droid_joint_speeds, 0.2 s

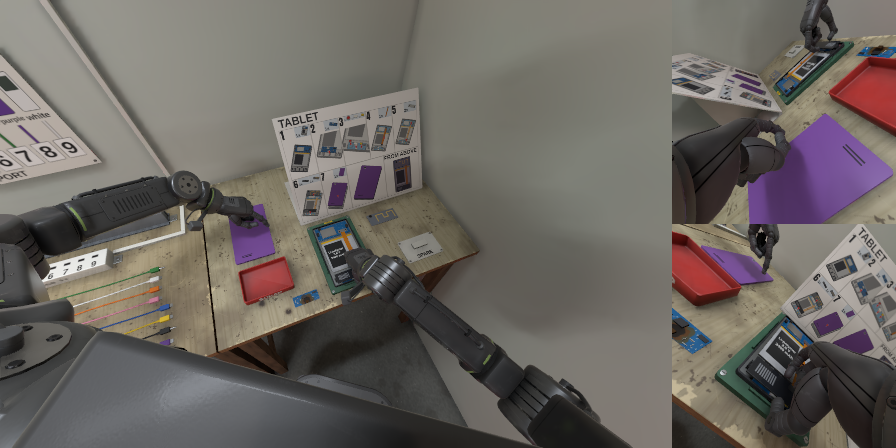R joints 21 19 -60 107 8 -66 31, 414 37 19, 3 1 -100, 83 56 3, 18, tips 14 18 91, 14 60 92, 5 37 57, -8 34 50, -18 34 45. L joints 45 68 -71 84 113 -42 -63, 475 351 40, -2 -2 -100, -56 83 0, 0, tips 27 -65 80, 24 -92 102, 4 -34 54, -8 -32 50, -19 -31 46. Torso joints 781. Base. Head 13 54. Camera 124 18 641, 57 13 -81, 22 -97 0

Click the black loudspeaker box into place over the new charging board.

[0.02, 0.00, 0.01, 0.06, 0.02, -0.07, 0.00, 0.79, 0.000, 0.000, 0.000, 0.000, 0.000, 0.000, 0.000, -0.005, 0.013, 0.000, 0.000, 0.000, 0.000, 0.002, 0.007, 0.00, 0.00, 0.00, 0.00, 0.00, 0.00, 0.00, 1.00, 0.000, 0.000, 0.000, 0.000, 0.000, 0.000, 0.000, 0.000, 0.000, 0.000, 0.000, 0.000, 0.000, 0.000, 0.000, 0.000, 0.000, 0.000, 0.00, 0.00, 0.00]
